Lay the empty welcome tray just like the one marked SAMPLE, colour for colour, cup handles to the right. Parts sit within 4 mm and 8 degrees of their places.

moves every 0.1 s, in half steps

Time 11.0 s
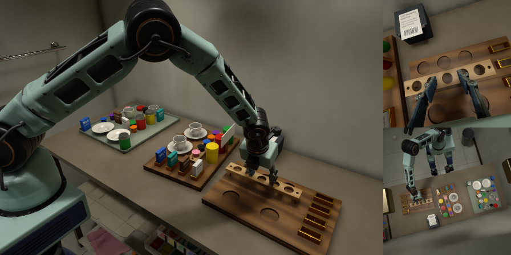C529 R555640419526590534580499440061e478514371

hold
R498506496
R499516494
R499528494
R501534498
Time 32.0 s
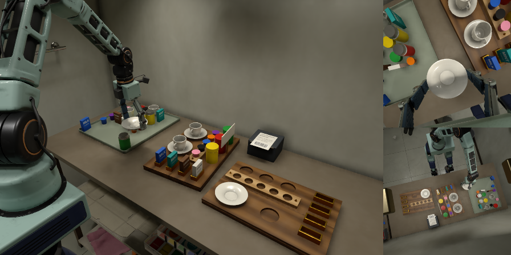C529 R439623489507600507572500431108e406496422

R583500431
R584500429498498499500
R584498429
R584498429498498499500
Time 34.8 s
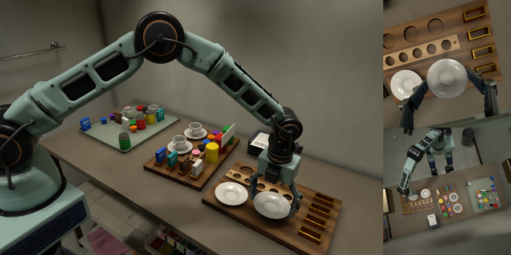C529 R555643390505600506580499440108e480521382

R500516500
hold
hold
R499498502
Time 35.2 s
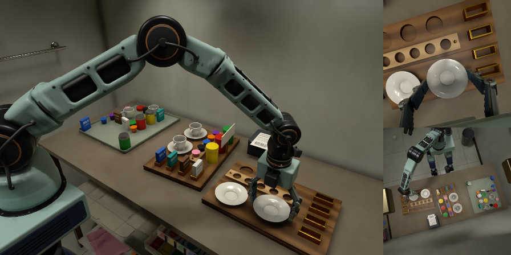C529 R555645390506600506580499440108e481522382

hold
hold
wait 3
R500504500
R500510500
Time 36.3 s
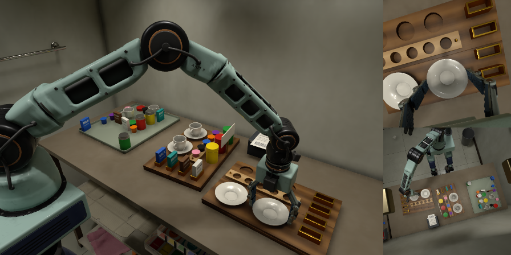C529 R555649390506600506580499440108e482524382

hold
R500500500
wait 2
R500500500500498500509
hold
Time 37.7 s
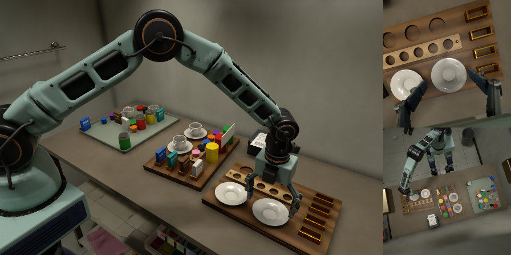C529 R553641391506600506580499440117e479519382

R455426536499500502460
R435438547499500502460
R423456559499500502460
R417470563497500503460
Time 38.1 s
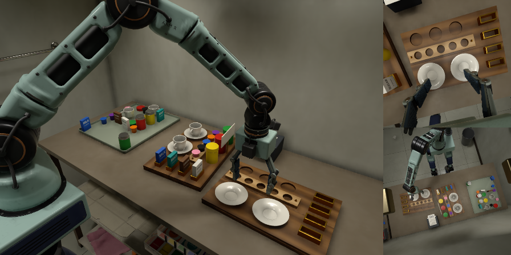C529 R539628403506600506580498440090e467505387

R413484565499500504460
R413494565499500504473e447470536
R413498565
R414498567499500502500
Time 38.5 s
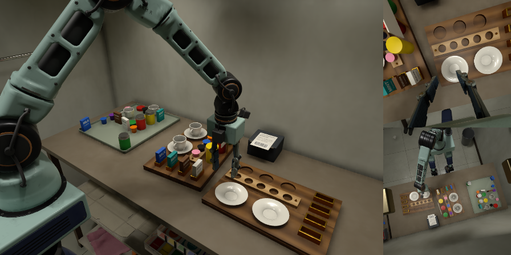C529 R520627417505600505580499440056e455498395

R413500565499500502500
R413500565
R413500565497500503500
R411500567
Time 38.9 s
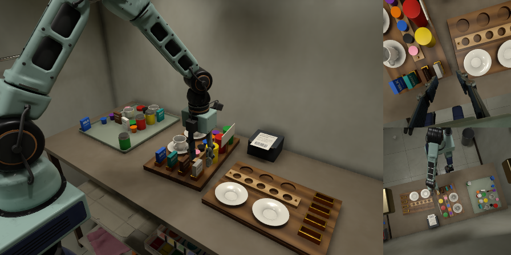C529 R501626432504600503580499440056e444493401

R410502568
R413500565
R415500565499500502500
R413500565
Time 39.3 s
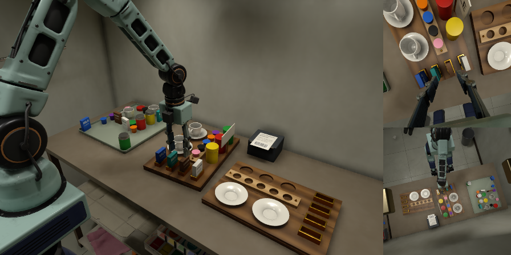C529 R482627447504600503580498440056e434491407

R411500567499500504500
R414500567
R414500567
R413500565499500502500
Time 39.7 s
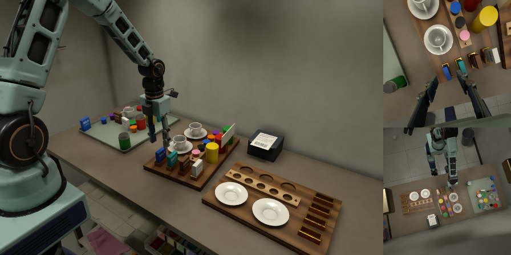C529 R463626461503600502580499440056e424492412

R411500567e451510532
R415500565499500502500
R414500567
R414502564499500502500
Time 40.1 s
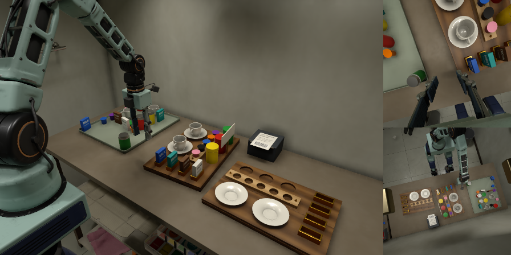C529 R447627474502600501580499440056e414494419

R411502567
R414502567
R419502563500500503500
R431508552
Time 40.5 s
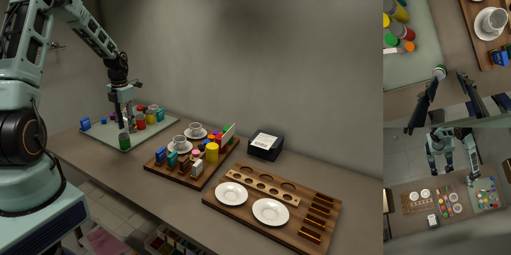C529 R426627490501600500580499440056e405499425

R454514534
R478522518
R496522505
hold
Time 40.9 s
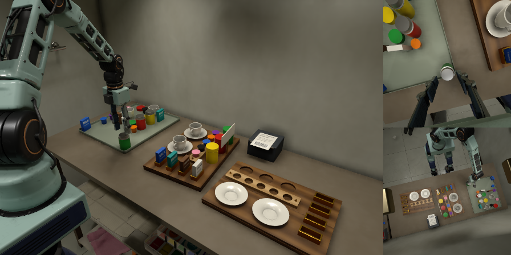C529 R422631493501600500580499440056e403503429

hold
hold
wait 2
R500510500
R502522501
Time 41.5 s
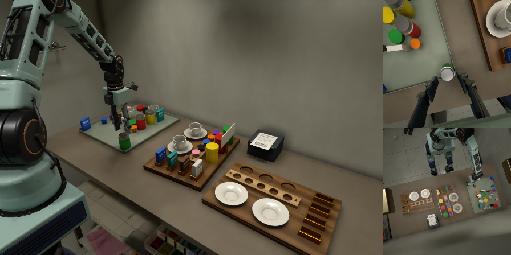C529 R422632493501600501580500440056e403503429

R502534501
R502540501
R500538500
R500532500
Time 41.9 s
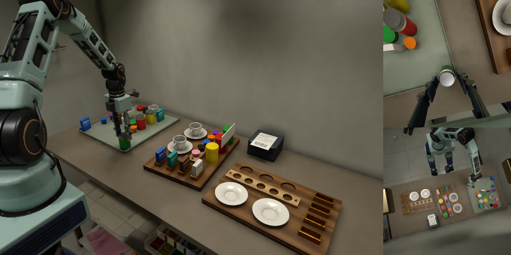C529 R422640494501600500580500440056e404507433

R500524500
R500516500
hold
R500502500
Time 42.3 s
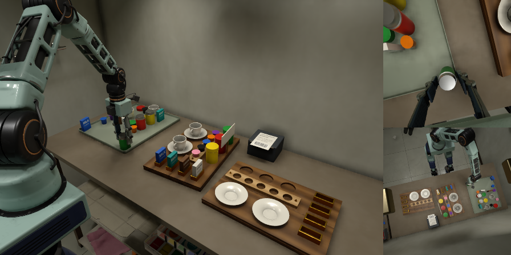C529 R422644494501600501580500440056e404509435

R500502500500500500488
hold
hold
hold
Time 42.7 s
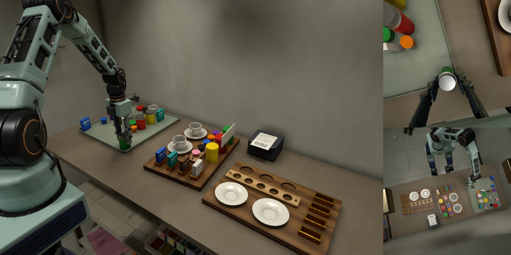C529 R422644494501600501580500440047e404510435

hold
hold
R500488500
R501474498
R501450498
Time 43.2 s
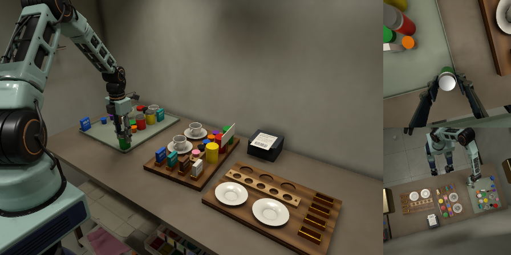C529 R422641493501600501580500440047e404508434

R500430500
R501410498
R505400497e490456458
R514398493
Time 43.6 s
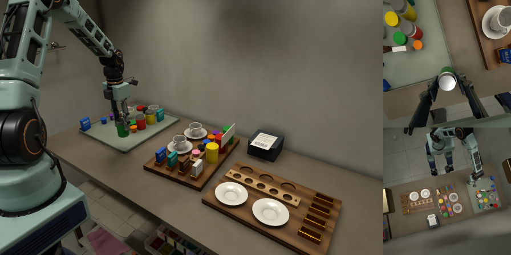C529 R422626493501600501580500440047e403499425

R523398491
R542408483
R559422479
R577448473
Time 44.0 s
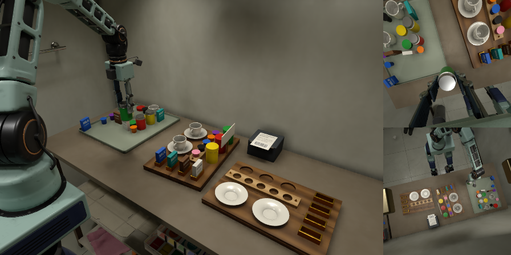C529 R431603490501600501580500440047e405491416

R592472467
R600490463
R601498462
R600502463
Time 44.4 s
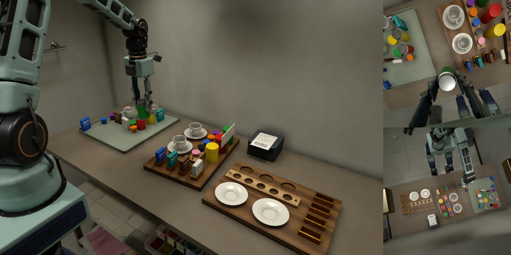C529 R452599482500600500580500440047e413489412

R600500463
R600500463
R599500462
R601500462
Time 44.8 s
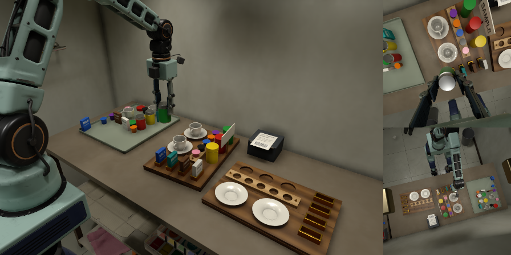C529 R474599473500600500580500440047e423491412

R601500462
R600500463
R600500463
R597500464
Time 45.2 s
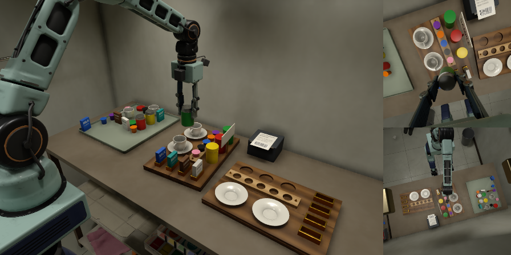C529 R495599465500600500580500440047e434495412

R600500463e550528505
R603500463e553532505
R600500463
R599500462
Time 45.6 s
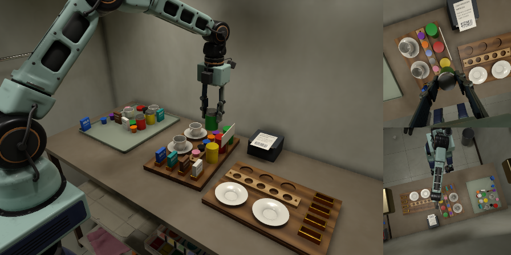C529 R518600457500600500580500440047e446502412

R599502462
R596518465
R588538469
R573564474
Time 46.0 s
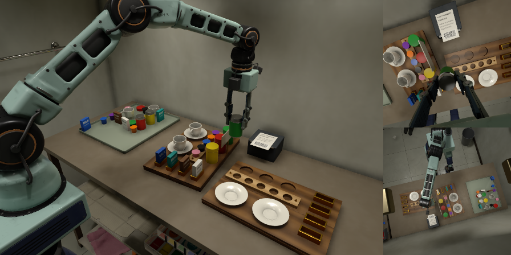C529 R538604449500600499580500440047e461514411

R555584480
R539596488
R525600492
R513592497
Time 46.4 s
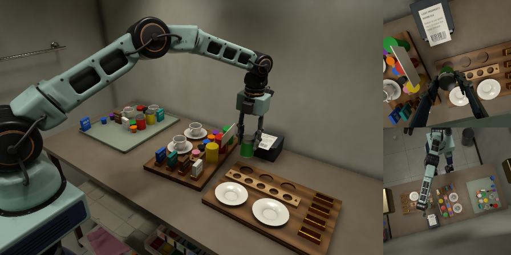C529 R547624445500600499580500440047e470527411

R506578499
R503554500
R501534498
R500514500
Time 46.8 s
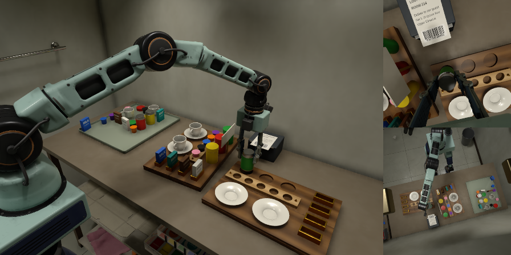C529 R548637445501600500580499440047e473534412

R500506500
R500500500
hold
hold
hold
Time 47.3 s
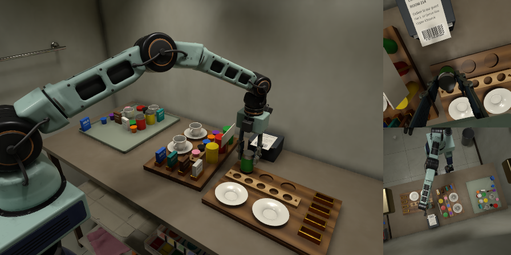C529 R548637445501600500580499440047e473534412

R499504502
R499510502
R499516502
R500518500
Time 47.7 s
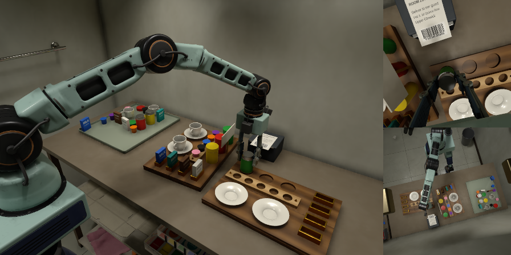C529 R548640445501600500580499440047e473536412

R500514500
R502508501
hold
hold
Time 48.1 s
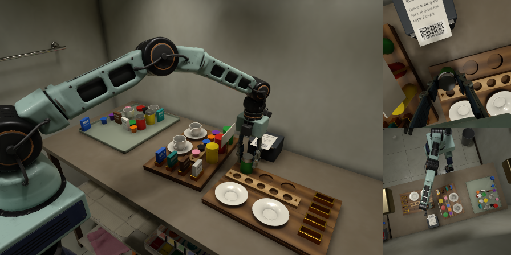C529 R548642445501600500580499440047e473537412

R500502500498500499510
R500502500498500499508
hold
hold
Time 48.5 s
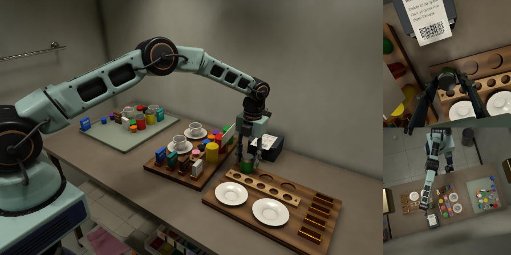C529 R548642445501600499580499440055e473537413

R500498500
R500496500
R500490500
R498476499
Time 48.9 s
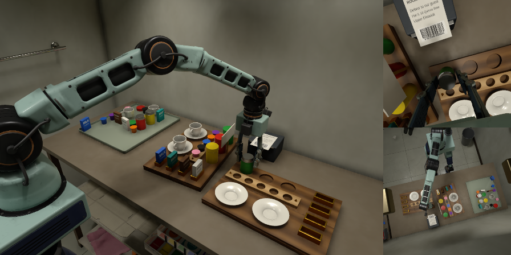C529 R548640445501600499580499440055e473536413

R498458499
R499432502
R496412505
R490400510
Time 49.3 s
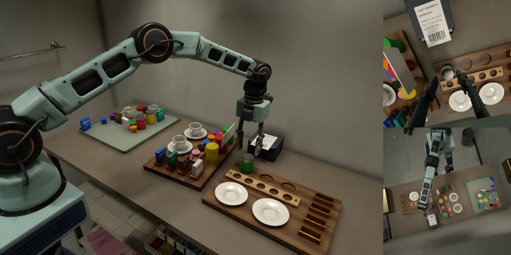C529 R547624446501600499580498440055e470529411

R480398515e470452501
R460418529503500500500e457448511
R439442548e449448515
R425472560501500498500
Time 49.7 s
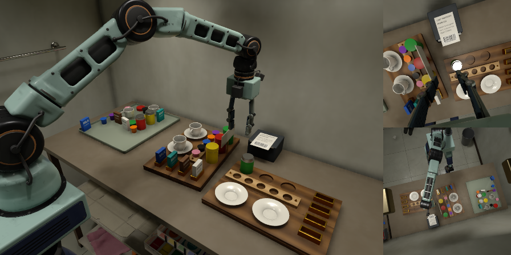C529 R537608454502600501580499440055e462517413

R418492565501500498500
R414502567503500500500
R413502568503500500500
R416500568501500498500
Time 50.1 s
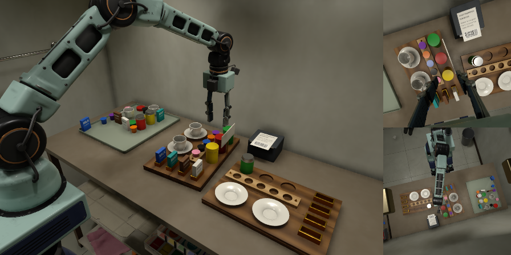C529 R519608469504600503580499440055e450510418

R414500569503498497500
R414500567504500498500
R418498565
R417500566503500500500
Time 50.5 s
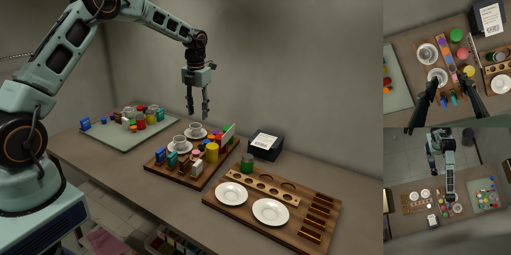C529 R501608484505600505580499440055e439506422

R414502569504498498500
R414500567
R414500567504500498500e450504526
R414500569
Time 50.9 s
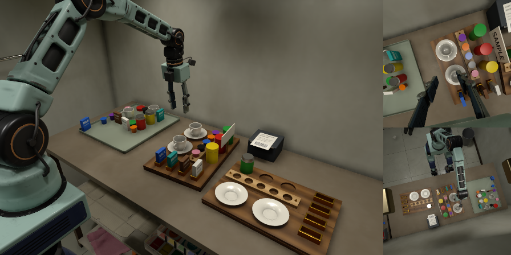C529 R482608498507599508580499440055e428506427

R416500568504500498500
R416500568
R414500567504500498500
R416500568
